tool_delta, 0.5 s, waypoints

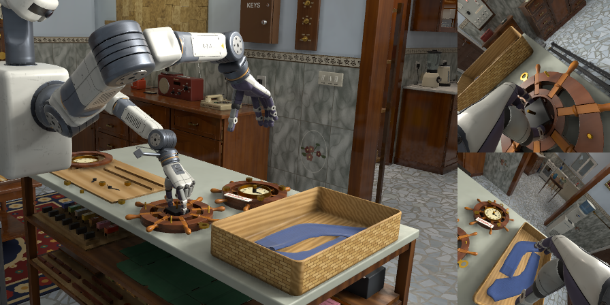R 56 245 1250, 0 100 0, 71 0 70, 96, tips 15 -12 123, 21 106 124, 4 106 125, -13 107 122, -28 104 102. L -147 563 1472, -2 100 1, -67 -2 75, 30, tips 15 -19 124, 15 -82 125, 7 -45 62, -10 -43 56, -22 -42 51. Base. Camera 599, 1 25 97, 100 -3 0

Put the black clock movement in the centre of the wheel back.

R500500500 L500500507501500500502t500503500i500498500m500501501r500500500l500500500 B500500500
